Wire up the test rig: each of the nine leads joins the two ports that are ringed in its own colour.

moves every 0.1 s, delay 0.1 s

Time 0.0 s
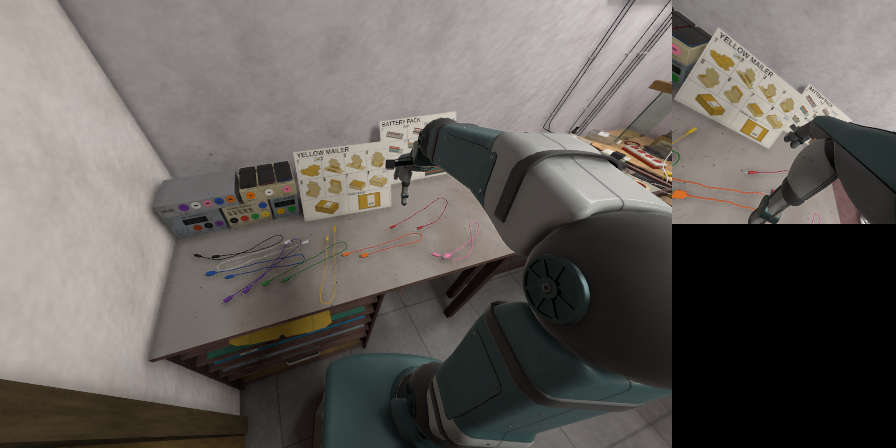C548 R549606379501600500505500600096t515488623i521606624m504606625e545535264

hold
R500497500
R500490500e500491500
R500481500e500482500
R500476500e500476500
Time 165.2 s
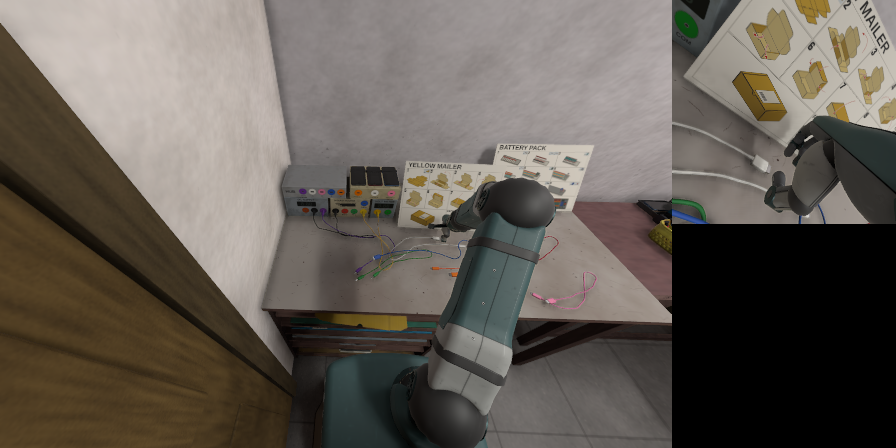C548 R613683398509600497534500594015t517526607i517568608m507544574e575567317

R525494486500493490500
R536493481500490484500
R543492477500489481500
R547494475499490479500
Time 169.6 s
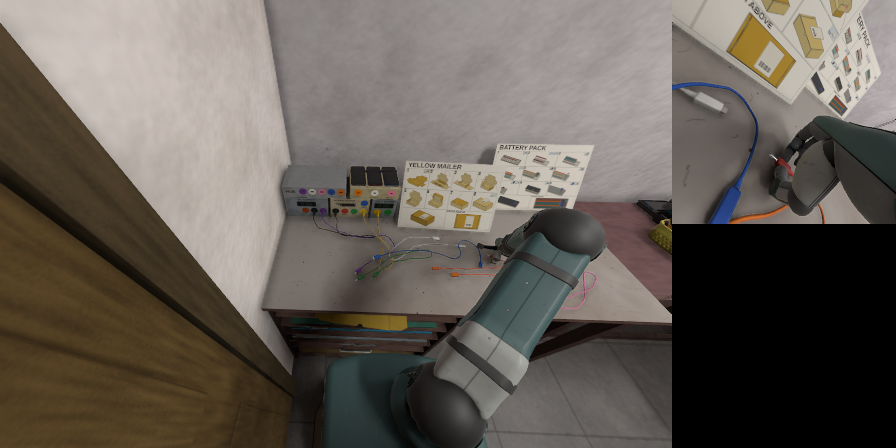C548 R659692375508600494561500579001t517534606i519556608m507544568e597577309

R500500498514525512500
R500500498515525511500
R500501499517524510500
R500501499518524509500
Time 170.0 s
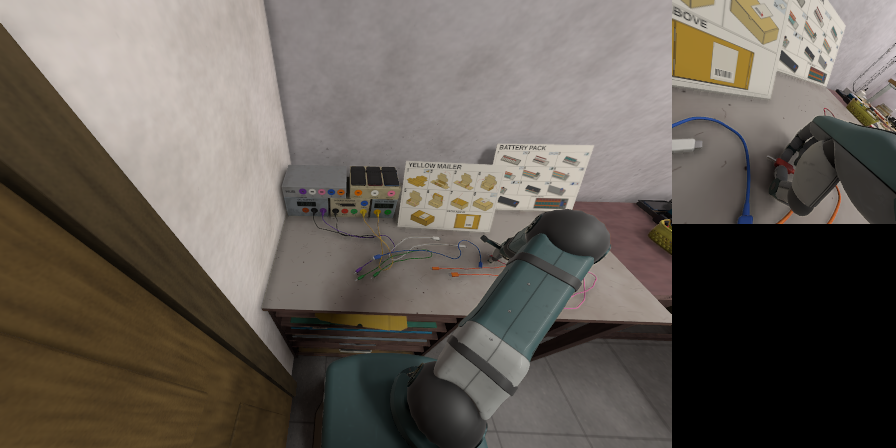C548 R659693376493599511582500557001t517534606i519556608m507544568e598577308

R500501499520523507500
R499501499520521506500
R499501499518517505500
R499501499514512503500
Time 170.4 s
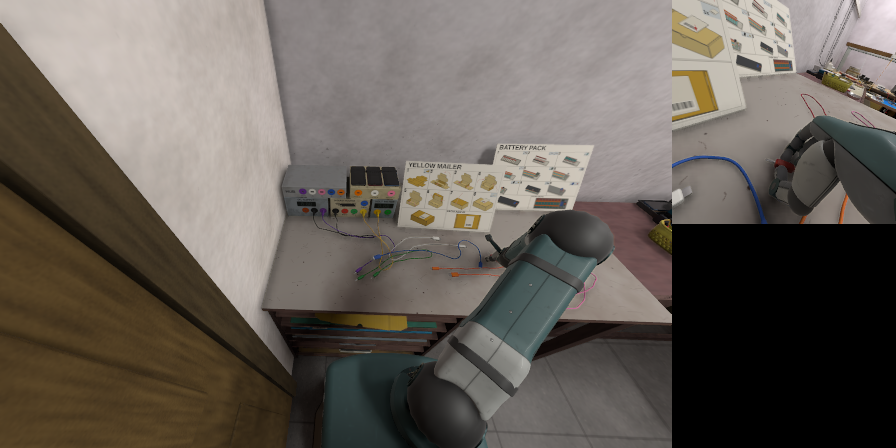C548 R658692377490590543597500523001t517534606i519556608m507544568e598576308

R500501499508506501500
hold
hold
hold
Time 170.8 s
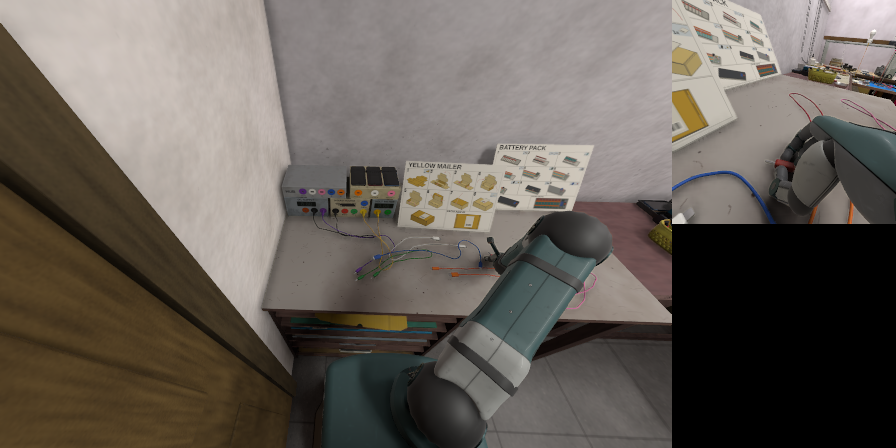C548 R658692377493583555599500512001t517534607i519556608m507544568e598577308

hold
Rt501502499i501497499
R499500500t501505497i501494497
Rt501508496i502492496m500500498
R499499501m500500497
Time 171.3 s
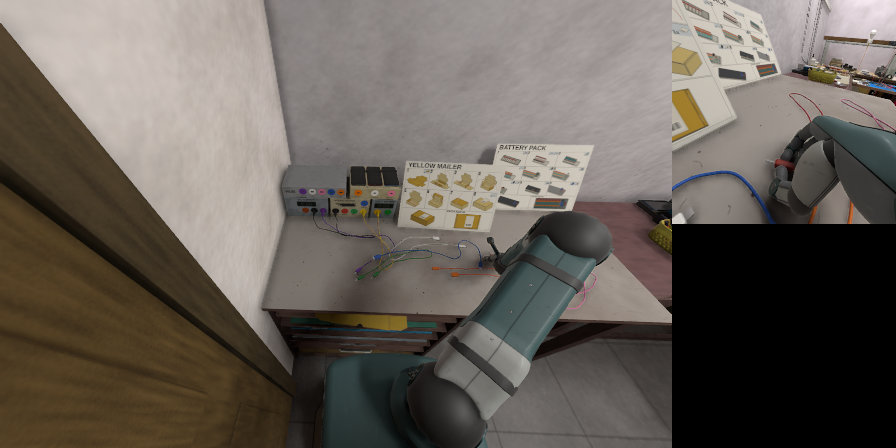C548 R658692377493583555599500512001t517534606i519556608m507544568e598577308

R498492501500500501500t501509496i502491495
R494483502500501502500m500500497
R480473506501501506500m500501498
R464468512500501509500
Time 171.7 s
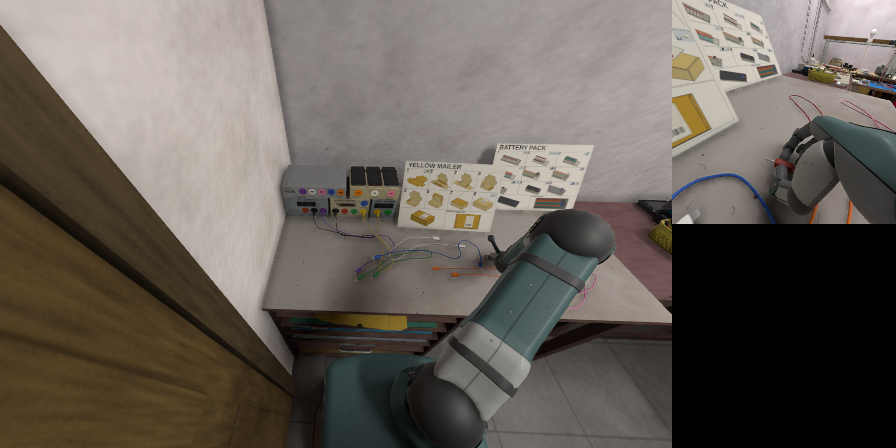C548 R657689377492583555599501512000t518534606i521555608m507544565e597575307

R450471517500500512500
R443479519499500514500t501511494i500490494m500501499
R439485520498501515500t501513493i500488493
R438488521497501515500t501515492i500486492
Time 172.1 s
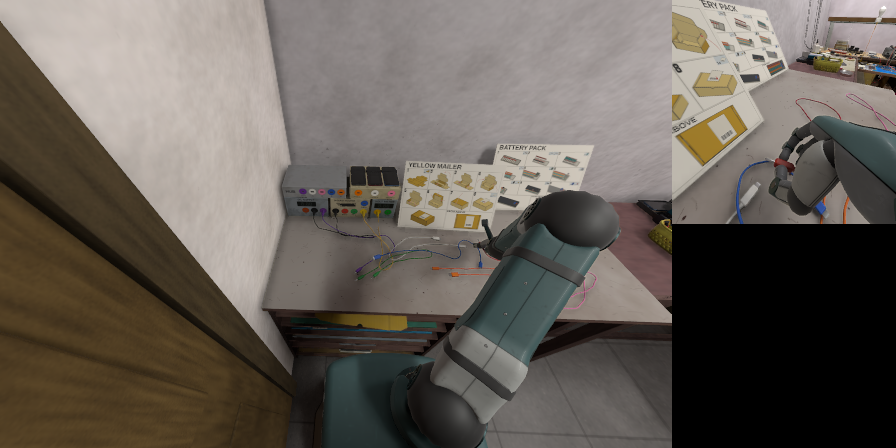C548 R639678383480581556598516511001t518534606i521555608m507545563e586564306

R437489521497501515500t502516490i501485490
R437489522496501514500t502518489i502483488
R436489521495501513500t503519488i503482487
R436489521495502512500
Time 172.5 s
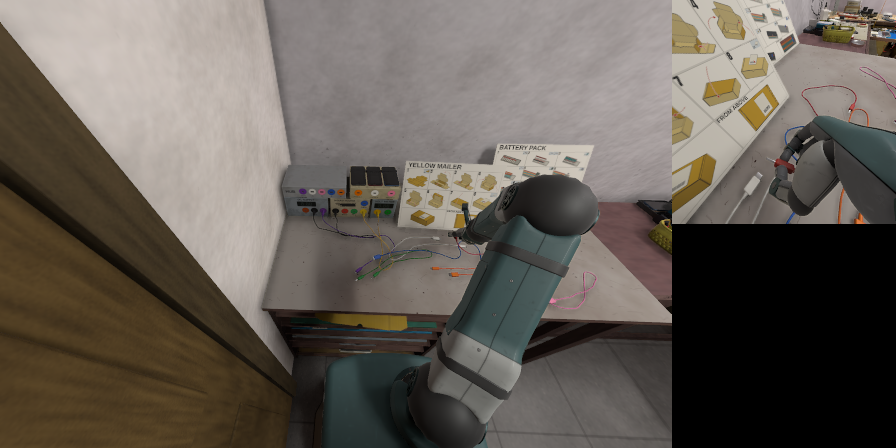C548 R614673391465577553593536508001t517534607i519555608m507546563e575558307

R436489521494502512500
R436489521494502511500
R435490520494502510500
R435491519494503509500
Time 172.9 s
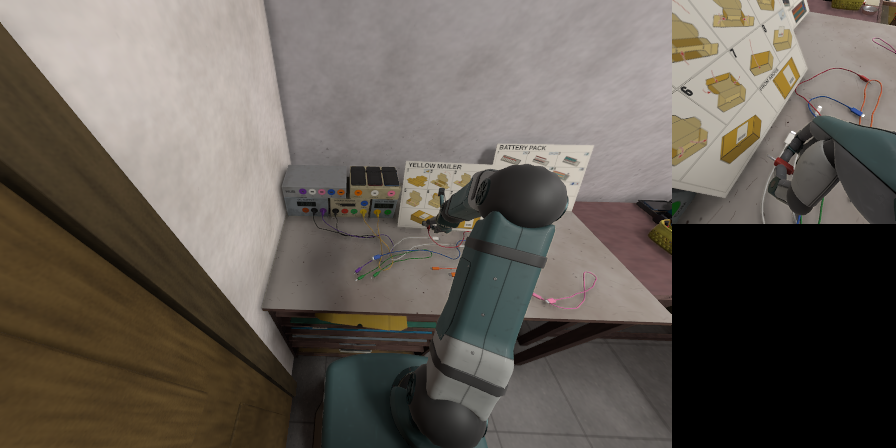C548 R588669399454574548586552502001t519534607i519555608m507545563e564556309

R434495517495504508500
R434499516496504508500
R433504515498505507500t501518489i504485489
R433509513500506507500t501519488i504483488
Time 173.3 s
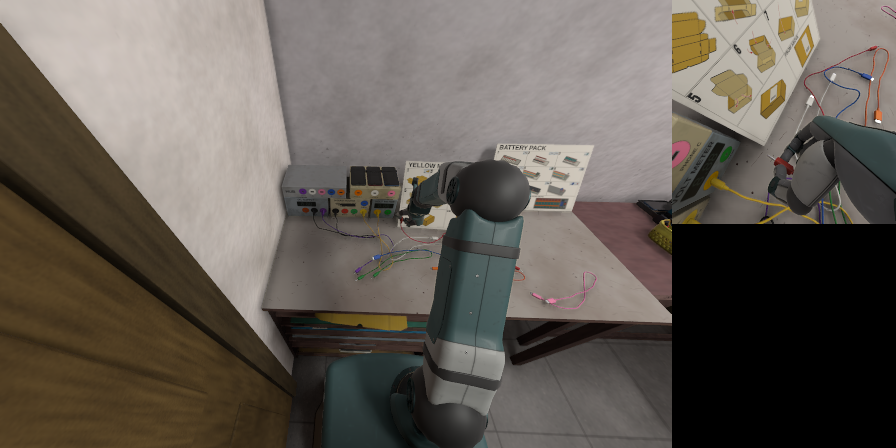C548 R562667406448572546579561494001t519534607i519555608m507545563e554556313

R434513511503506507500t501518489i504485489
R435517510504506507500t501519488i504483488
R436520511505507508500t500518489i503485489
R438523513505507508500t501519488i504483488
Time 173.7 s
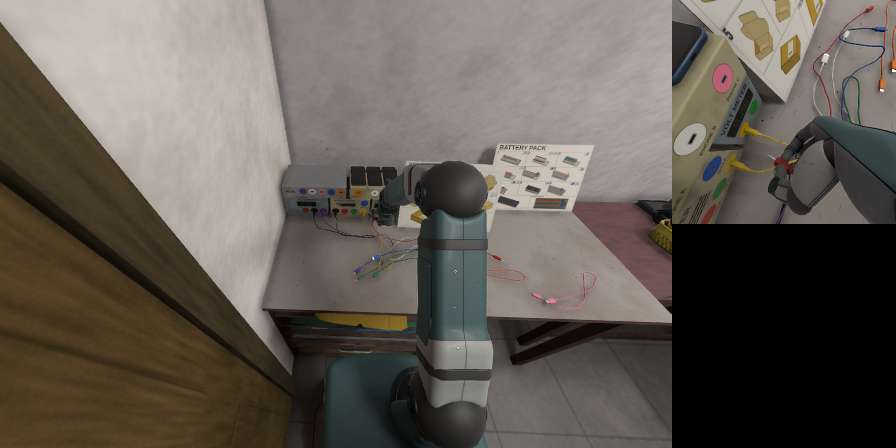C548 R536671411445565552572569489001t519534607i519555608m507545563e544560317

R444524519505507508500
R452523525504506507500
R469518526503504505500
R485512521
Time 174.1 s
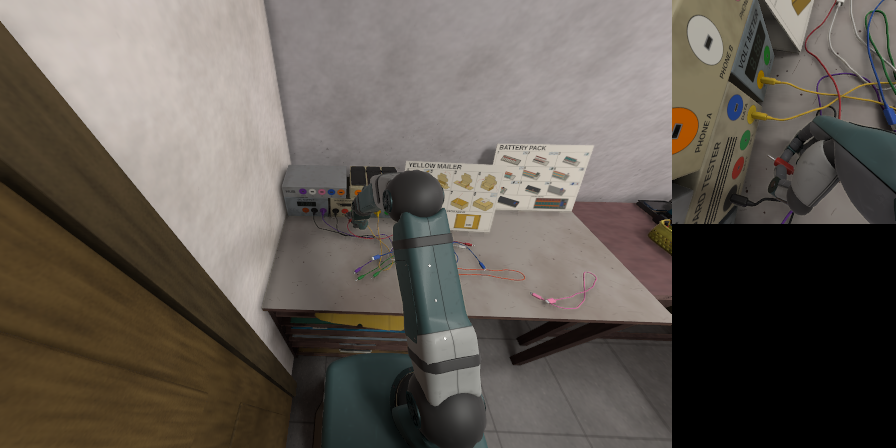C548 R513680419444556561562577486001t518534607i519555608m507545563e533569325

R496505512501501501500
Rt500516490i503486490
Rt499512493i502490493m500500499
Rt499509495i502492495
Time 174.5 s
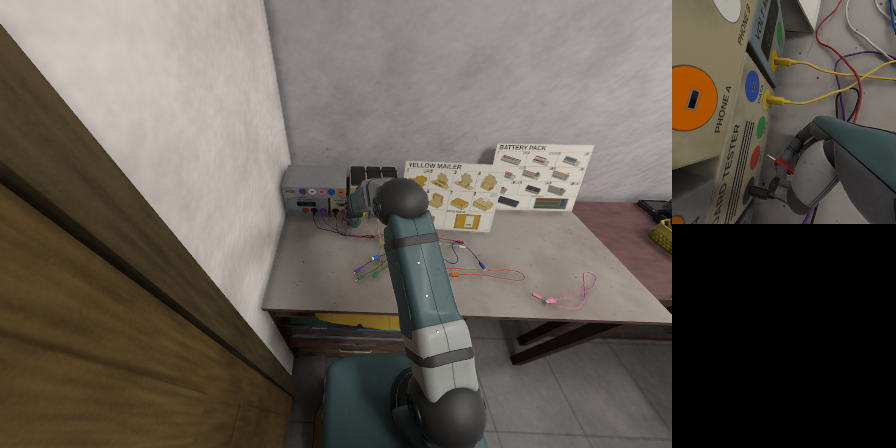C548 R509684425444554563560578486001t518534607i519555608m507545563e531575328

hold
hold
hold
hold
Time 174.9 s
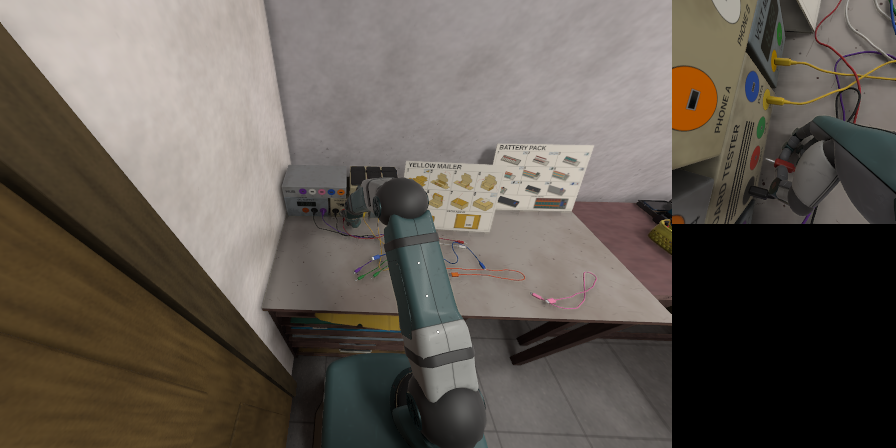C548 R509683425444554563560578486001t517534607i521555608m507545562e531575328

hold
hold
R500502503500499499500
R499503506500498499500
R499503507500498499500
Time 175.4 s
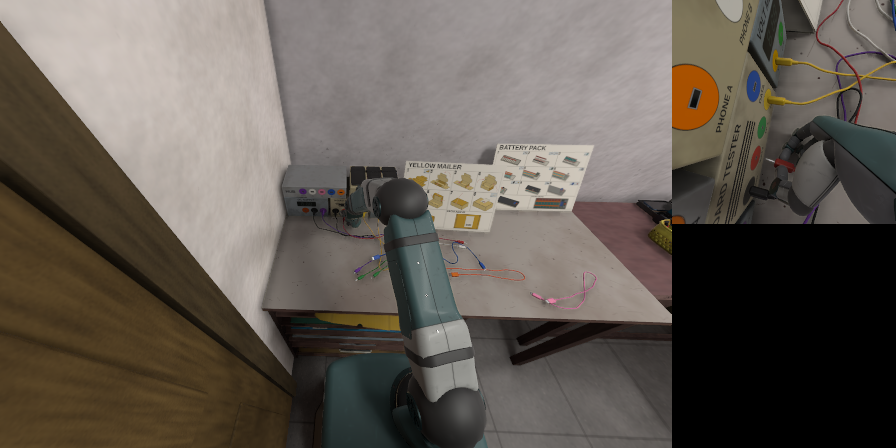C548 R509684425444554562561578487001t517534607i521555608m507545562e531575328

R499502507
R500501505
R501500505
R501499504
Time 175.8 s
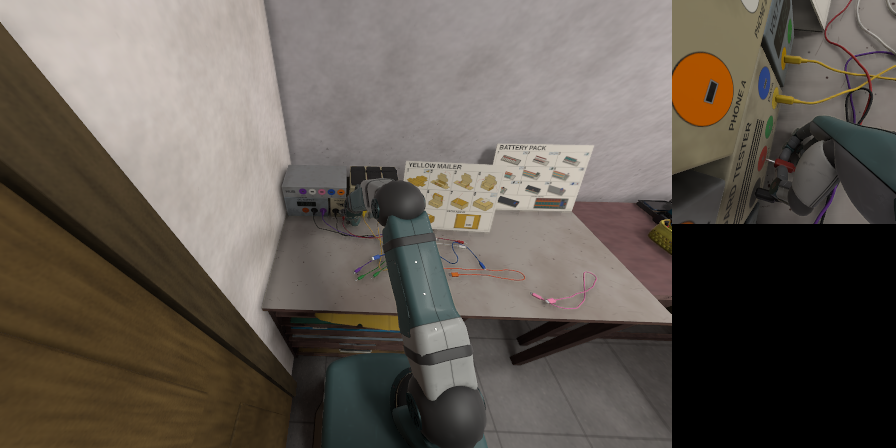C548 R509685428443555562562578488001t517534607i521555608m507545562e531578330

R500499504
R501499503
R502498501
R503497501t502509495m500500501
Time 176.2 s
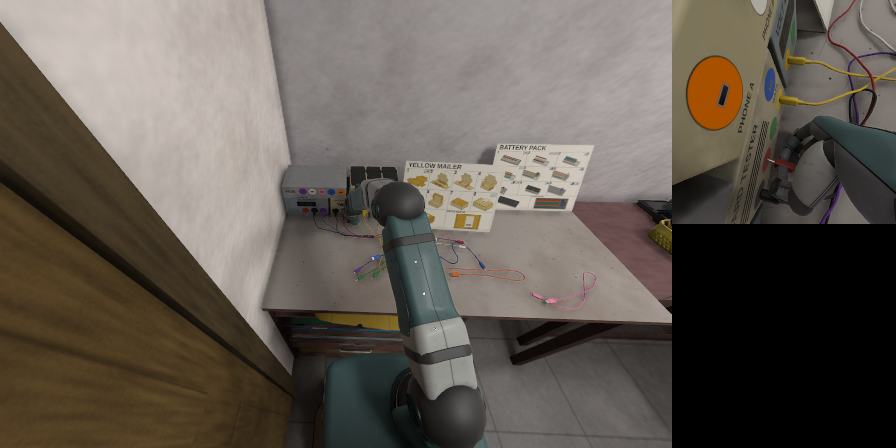C548 R509684429444555562562578488001t517534607i521555608m507545562e531578330

R502497501500500500500
hold
R501498502t502511494i500490494
Rt502513493i501488492
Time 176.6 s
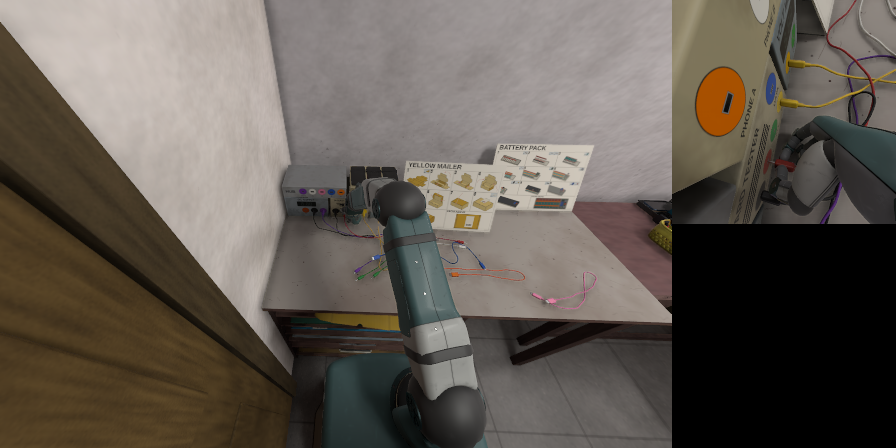C548 R510684429444555562562578488001t517535606i521555608m507545563e532578330

Rt503515492i502486491
Rt503514492i503487491
Rt503515492i503486491
Rt503517490i504484489
R500500502t503519488i504482487
R500500504
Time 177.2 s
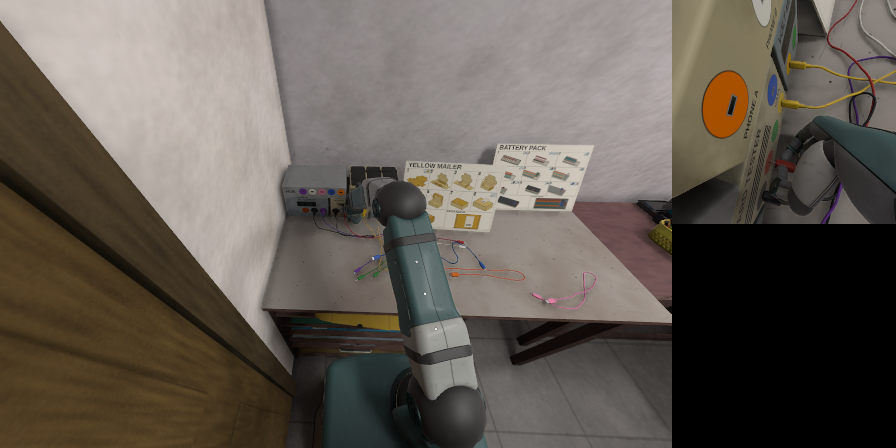C548 R510683430444555562562578488001t517534606i519555608m507545563e532578330

R500500506
R500500506
R500500506
R500500507
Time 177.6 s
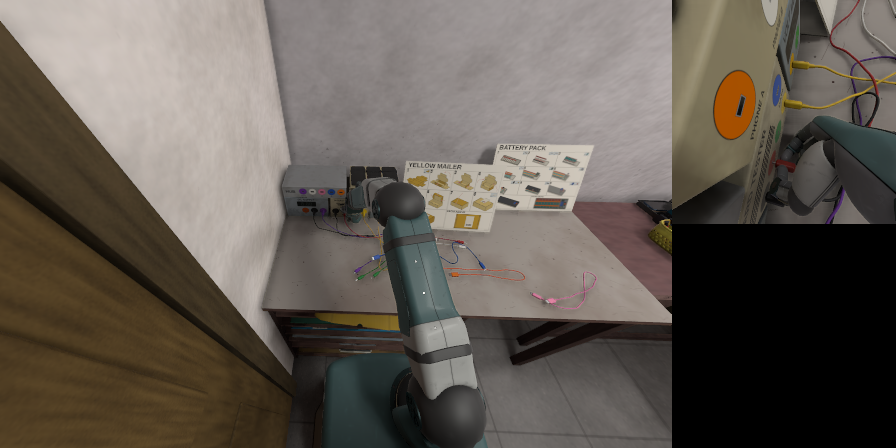C548 R510683431444555562562577488001t517535606i519556608m507545563e532579331

R500500507
R500500507
hold
hold
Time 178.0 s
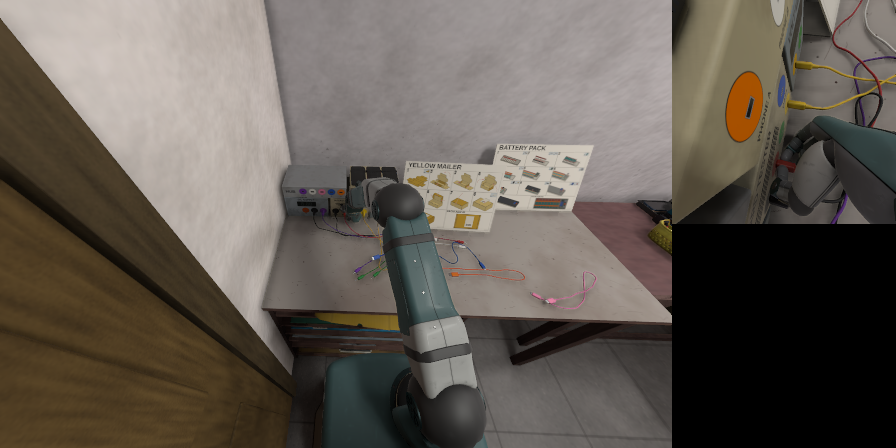C548 R510684433444555562562577487001t516535606i519556609m507545563e532580332

R500500505
hold
Rt504514492i503486490
R500500504t501505498i501495497
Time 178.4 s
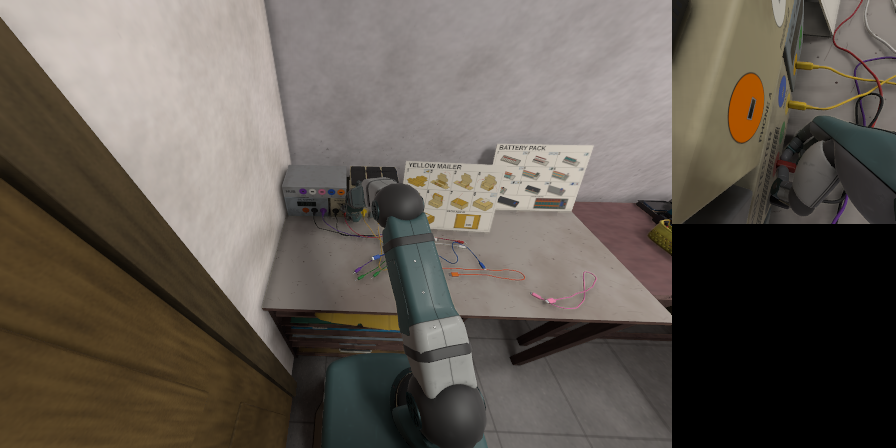C548 R510683433444555562562577487001t516535606i519556609m507545563e532580332

R500500503t500499500i500501500
R499500501t501496500i500503500
R500500498t501494500i500505500
R503497492t502494501i499508500m500499505
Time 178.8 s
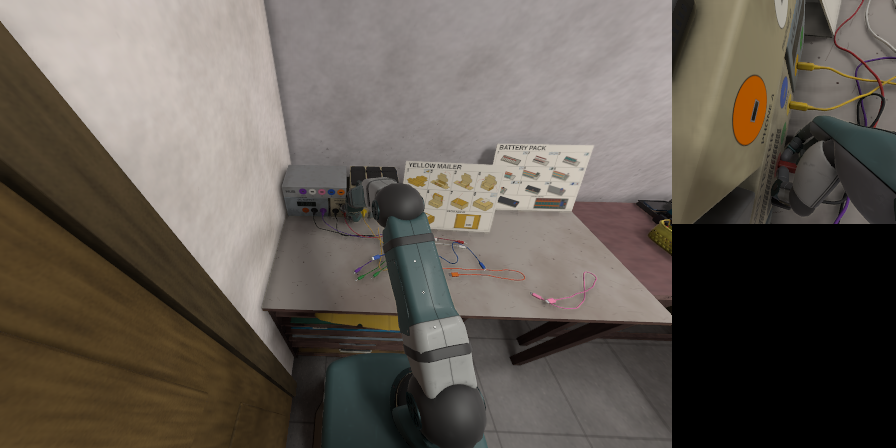C548 R510683433444555562562577488003t515534606i519557608m507545563e532580331

R508492484499498499500t501495500i499508499m500498507
R518484473497493495500t501499500i499505499m500498507
R527477464495486491500m500500506
R536474461494478487500m500500505
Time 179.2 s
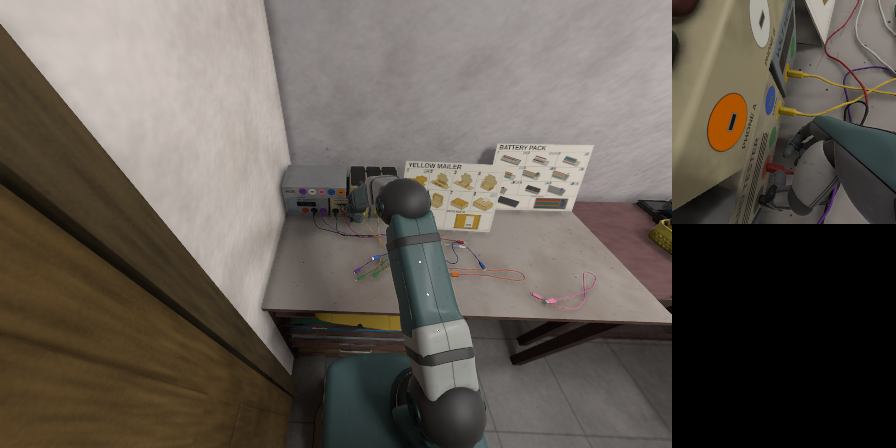C548 R514680426443557559565576489012t517527606i518565608m507543569e534574328

R542475462494472485500
R550480468496469485500
R556485473499469485500
R560491478503471485500
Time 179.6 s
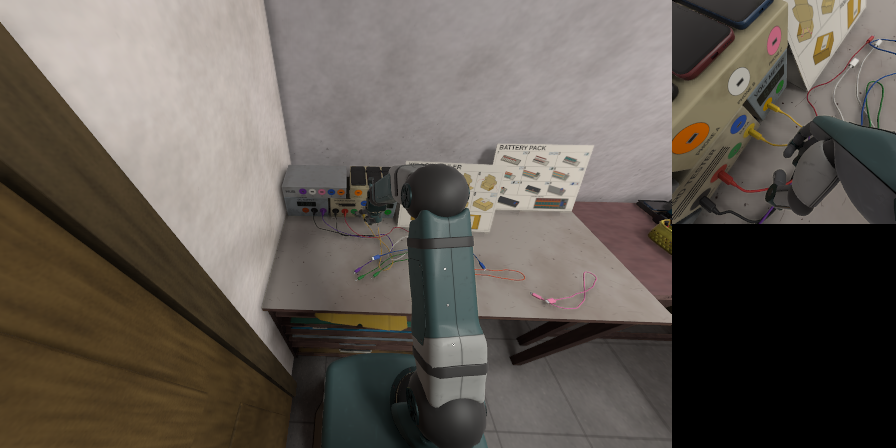C548 R530671411439572534578562510011t517528606i518566608m507543574e542561318

R562494482505473484500
R563497485506474483500
R563499486506475482500
R563501486505476481500
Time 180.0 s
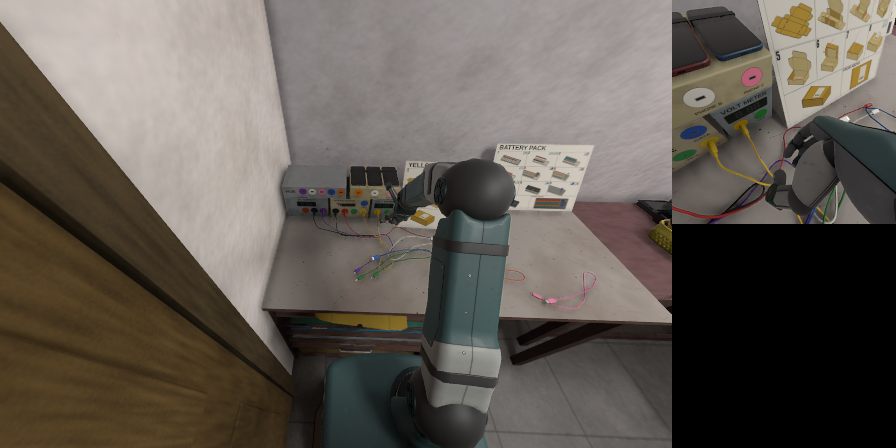C548 R554669402447583516579542544011t517528606i518566608m507543574e552555312

R563502487504476480500
R563504487503477479500
R563506486501477478500
R562506486500477477500
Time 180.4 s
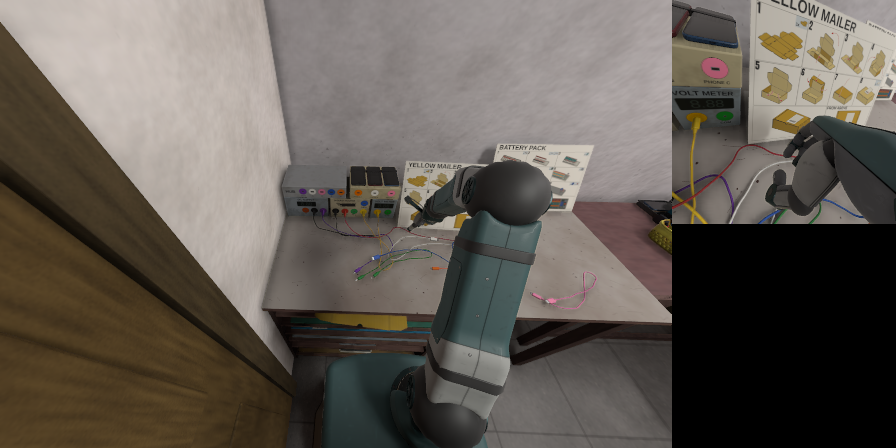C548 R580670396468594507568518571011t517528606i518566608m507543574e561555309

R562506486498478477500
R561507486497478477500
R561509485495478476500
R559509486494479476500
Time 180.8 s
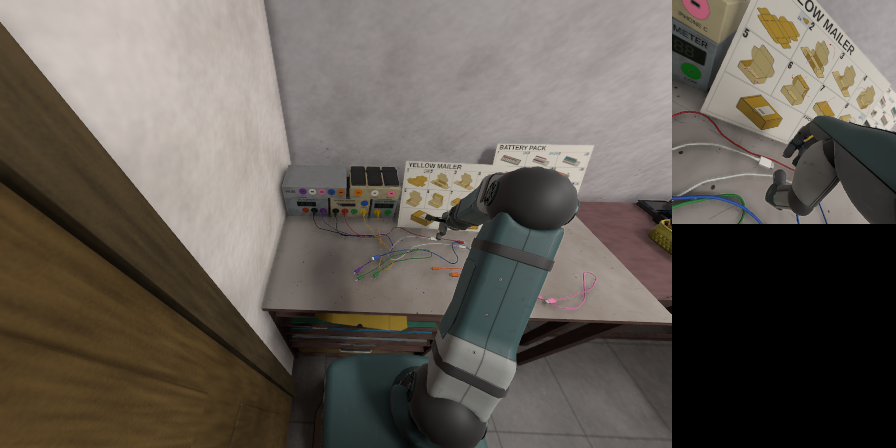C548 R606673391498600499545502589011t517528606i518566608m507543574e570557308

R555508487494481478500
R542506489495486483500
R529504492496491488500
R515502496498495494500
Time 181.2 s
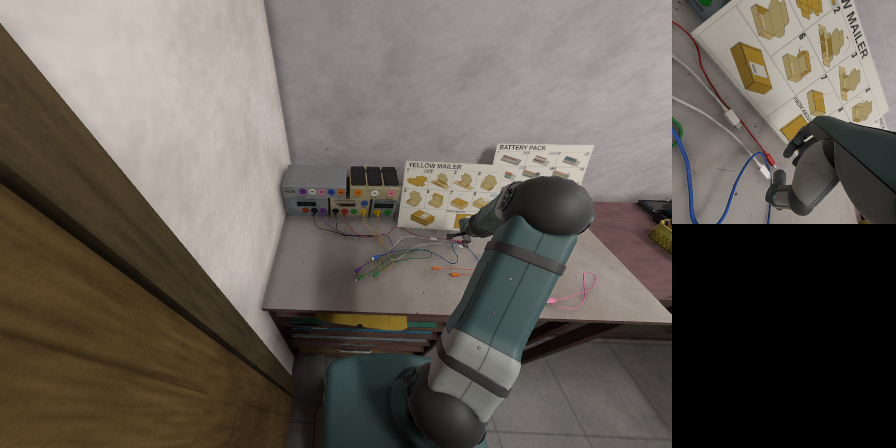C548 R628676386528596494520500598011t517528606i518566608m507543574e578561308

hold
hold
hold
R499500499502504502500t500499500i500501500
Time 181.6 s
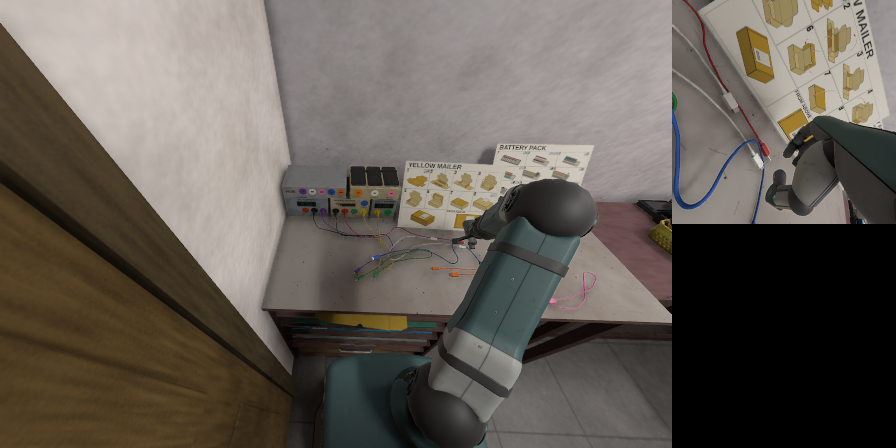C548 R632676385534594494516500599011t517528606i518566608m507543574e579561309

R498500498505509505500
R495501497509516510500
R494502496513521514500
R492502495515525517500
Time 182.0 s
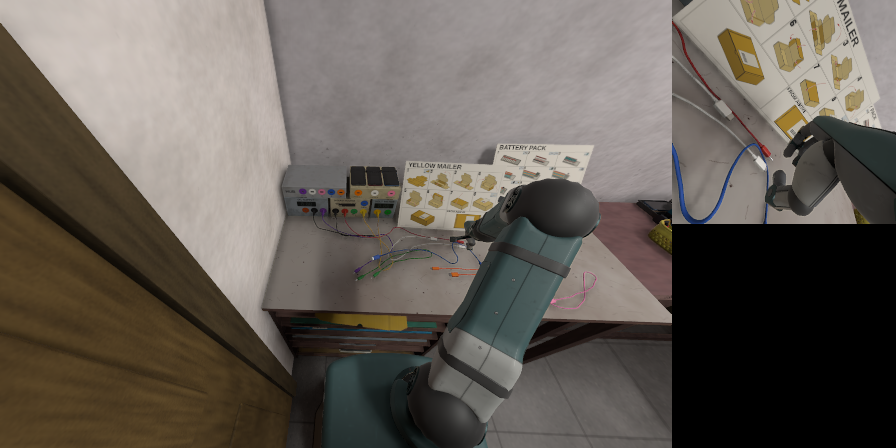C548 R630677384526596497528495596013t517527606i518567608m507543574e579561308

R492502495516526518500
R491502494517526518500
R491503494517526519500
R491504494518526520500
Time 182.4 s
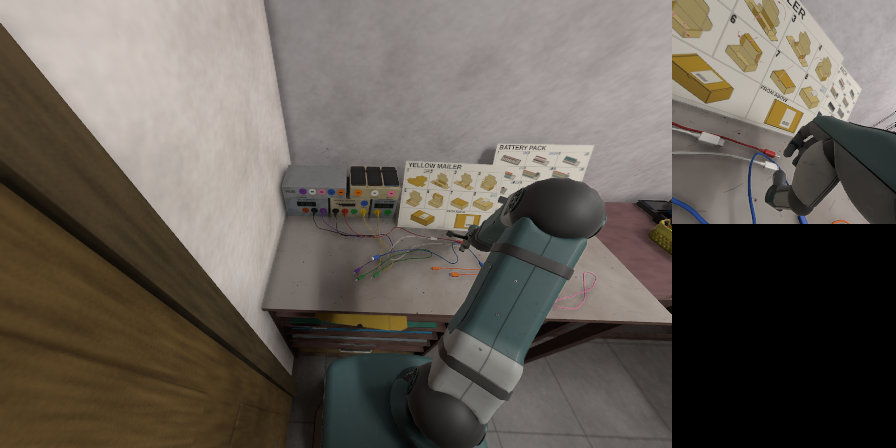C548 R626678382501599517565486574013t517527606i517567608m507543574e579560307

R491504495518525520500
R491504495517524519500
R491503495516522518500
R493503496513516514500
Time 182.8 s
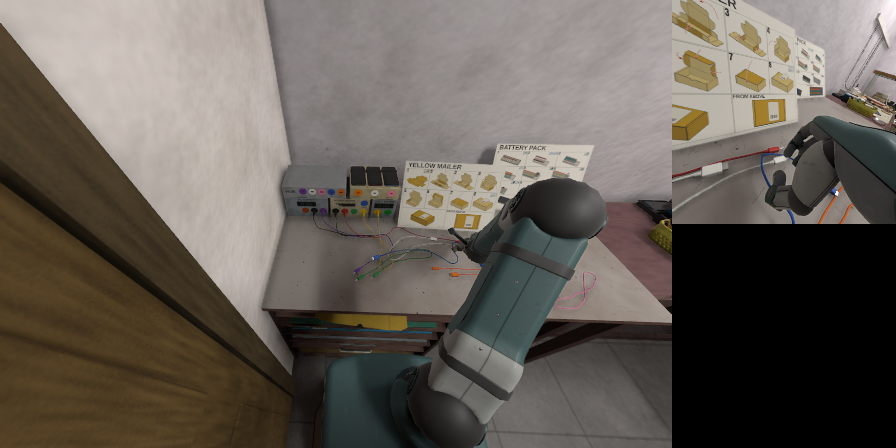C548 R622679382487591540587492548013t517527606i517567608m507543574e579560306

R495502498508511509500
R498501499504505505500
hold
hold
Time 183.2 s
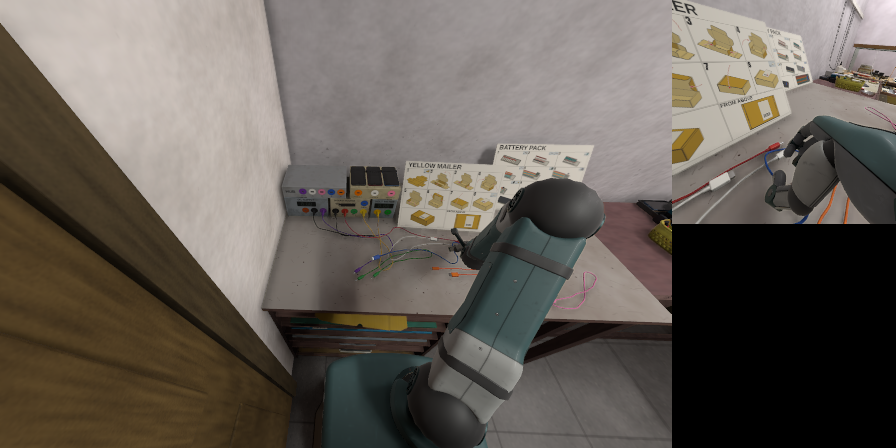C548 R620679381482582554595500531013t517527606i517567608m507543574e579560307

R500500500
R500501501
R498508503
R497517505500499500500
R497522506
R497521506500499500500
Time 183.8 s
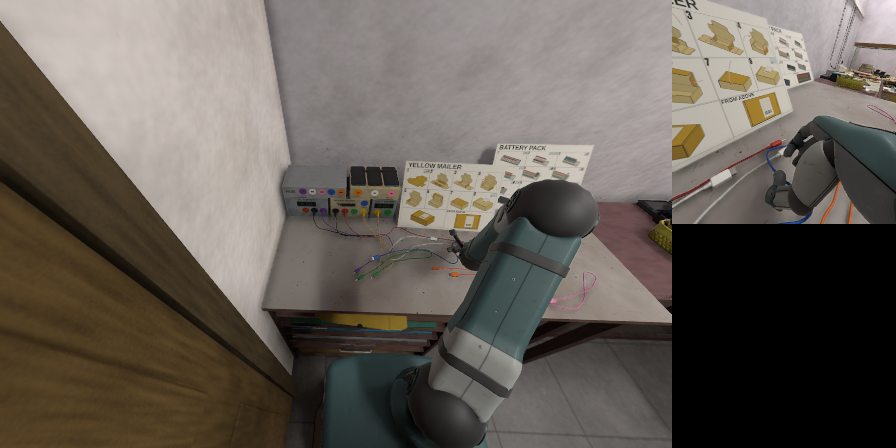C548 R619681382482582554595500532013t517527606i517567608m507543574e580562309

R498513503
R499505501
hold
Rt500505500i500495500
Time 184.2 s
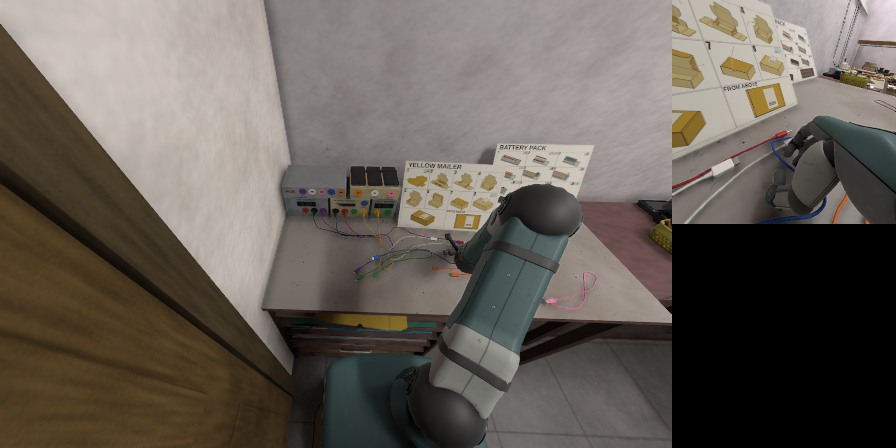C548 R618688383481582554594500533013t517527606i517567608m507543574e582567313

hold
R500499500t501504500
Ri501495500
Rt501501500i501495500
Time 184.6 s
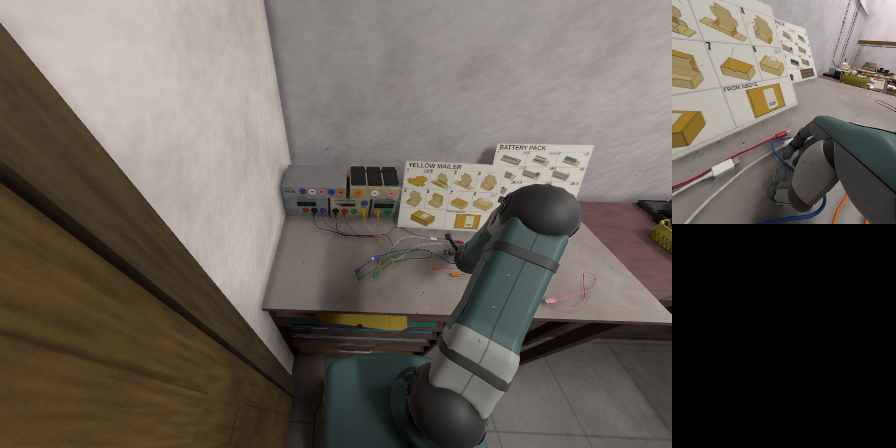C548 R618688383481582554594500533006t517532606i518562608m507543574e582567313

Rt500502500i501495500
Rt499503500i500495500
Rt499503500i500495500
Rt500503500i500495500
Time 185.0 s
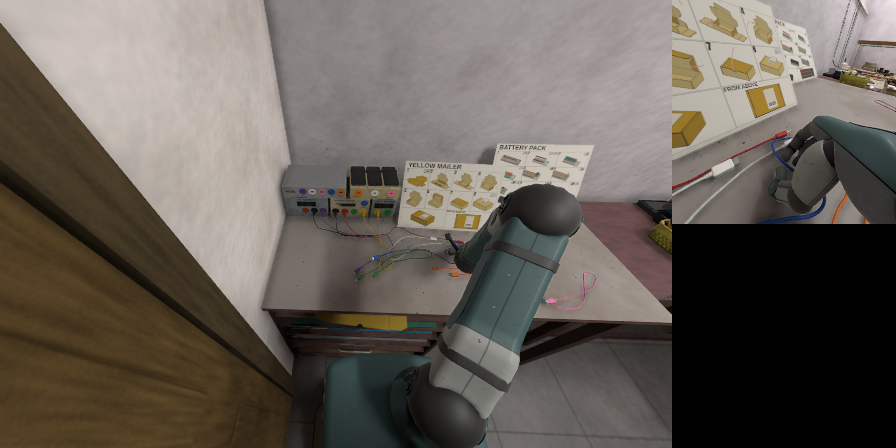C548 R618688383481582554594500533001t517534606i519556608m507543574e582567313

Rt500503500i500495500
Rt501503500i501495499
Rt500504500i501495499
Ri501495498
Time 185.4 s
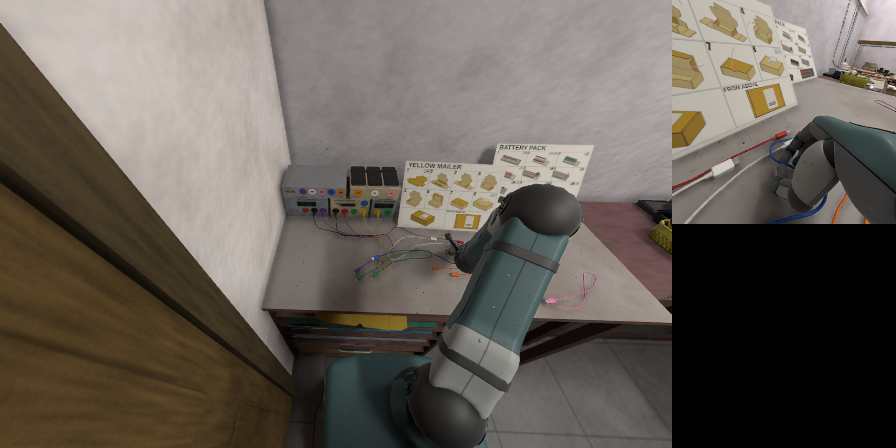C548 R618688383481582554594500533000t517536607i519552609m507543574e582567313

Rt500501499i500498498
Rt501505497i501494496m500500498
Rt502508496i502491494m500500497
Rt501509495i502490493m500500497
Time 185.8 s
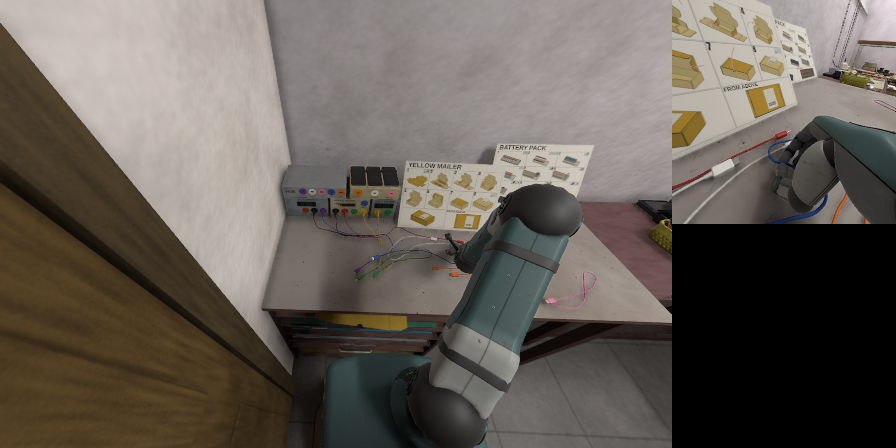C548 R618688383481582554594500533000t517537606i519551608m507544573e582567313

Ri502491494m500500497
R500499500t501509496m500500497
Rm500500497
R500499500m500500497
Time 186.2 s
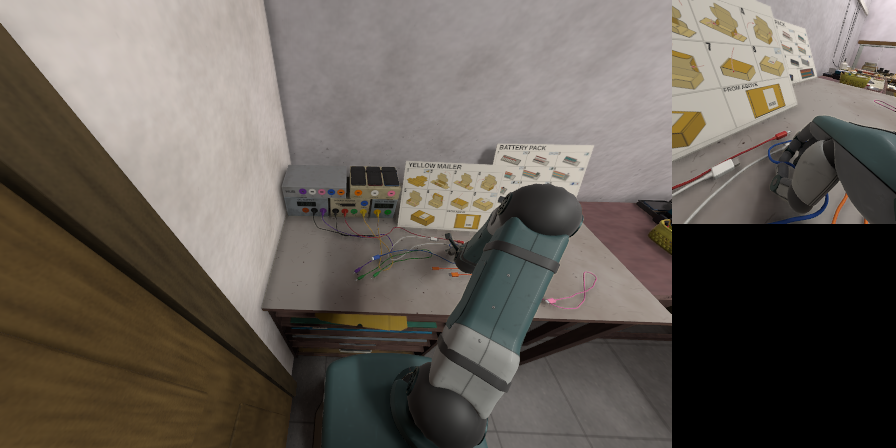C548 R618688383481582554594500533000t518538606i519550608m507544570e582567312

Rm500500497
R500499500m500500497
Rm500500497
R500499500m500500497
